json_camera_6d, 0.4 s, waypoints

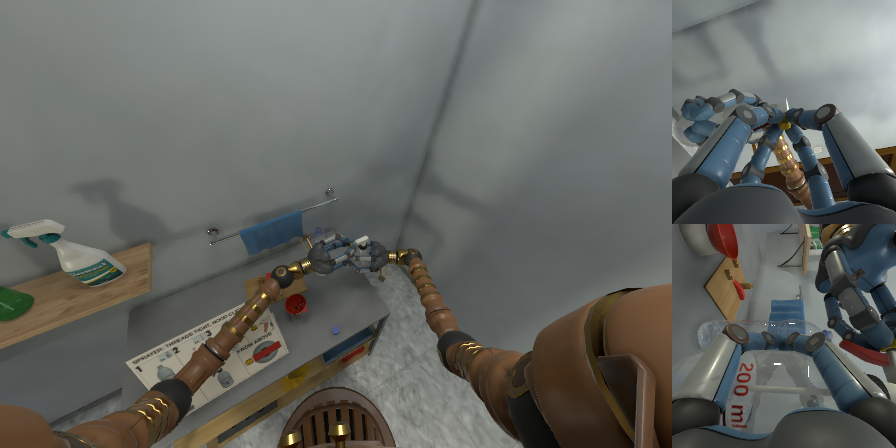R 47 139 986, -100 -2 7, 2 -100 -2, 4, tips 0 -18 174, 5 -4 173, -5 5 173, -19 2 171. L 59 84 877, 87 -36 34, -24 -91 -34, 12, tips 0 17 178, 16 0 178, 0 -15 178, -16 0 178. Base. Camera 1039, 0 -68 -73
{"right": {"position": [0.047, 0.139, 0.986], "rotation": [-0.071, 0.016, -0.997, 0.022, -1.000, -0.018], "gripper": 0.004, "thumb": [0.000, -0.018, 0.174], "index": [0.005, -0.004, 0.173], "middle": [-0.005, 0.005, 0.173], "ring": [-0.019, 0.002, 0.171]}, "left": {"position": [0.059, 0.084, 0.877], "rotation": [-0.427, -0.214, 0.879, -0.241, -0.909, -0.339], "gripper": 0.012, "thumb": [0.000, 0.017, 0.178], "index": [0.016, 0.000, 0.178], "middle": [0.000, -0.015, 0.178], "ring": [-0.016, 0.000, 0.178]}, "base": [0.000, 0.000, 0.000]}

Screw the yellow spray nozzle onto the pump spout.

{"right": {"position": [0.047, 0.139, 0.986], "rotation": [-0.074, 0.025, -0.997, 0.014, -1.000, -0.026], "gripper": 0.000, "thumb": [0.000, -0.008, 0.168], "index": [-0.013, 0.000, 0.161], "middle": [0.000, -0.013, 0.160], "ring": [-0.009, 0.000, 0.166]}, "left": {"position": [0.060, 0.084, 0.878], "rotation": [-0.432, -0.224, 0.874, -0.241, -0.905, -0.351], "gripper": 0.000, "thumb": [0.000, 0.005, 0.172], "index": [-0.002, 0.000, 0.168], "middle": [0.000, 0.002, 0.169], "ring": [0.000, 0.001, 0.169]}, "base": [0.000, 0.000, 0.000]}
